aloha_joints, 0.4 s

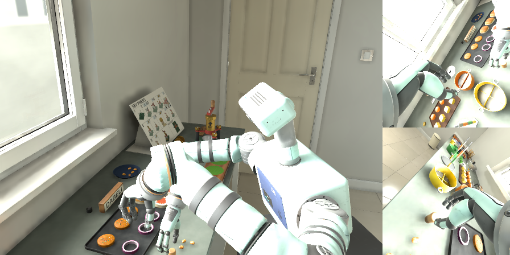R joints 87 42 -59 120 84 -89 71, 469 29 862, 0 0 -100, 65 76 0, 36, tips 13 15 104, 18 64 105, 3 64 105. L joints 116 81 -64 97 136 -88 29, 553 197 1090, 0 -1 -100, -70 71 -1, 29, tips 13 -18 105, 18 -60 106, 3 -61 105. Torso joints 129. Base. Camera 547 778 1531, -17 -92 -36, -98 18 1
[2.017, 1.406, -1.125, 1.700, 2.379, -1.532, 0.509, 0.36, 0.013, -0.018, 0.105, 0.018, -0.060, 0.106, 0.003, -0.061, 0.105, 1.518, 0.738, -1.030, 2.094, 1.474, -1.551, 1.244, 0.45, 0.013, 0.015, 0.104, 0.018, 0.064, 0.105, 0.003, 0.064, 0.105, 0.129, 0.000, 0.000, 0.000]

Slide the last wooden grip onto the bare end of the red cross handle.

[2.016, 1.406, -1.126, 1.700, 2.379, -1.531, 0.508, 0.36, 0.013, -0.018, 0.105, 0.018, -0.060, 0.106, 0.003, -0.060, 0.105, 1.505, 0.740, -1.033, 2.100, 1.458, -1.546, 1.245, 0.45, 0.013, 0.015, 0.104, 0.018, 0.064, 0.105, 0.003, 0.064, 0.105, 0.129, 0.000, 0.000, 0.000]
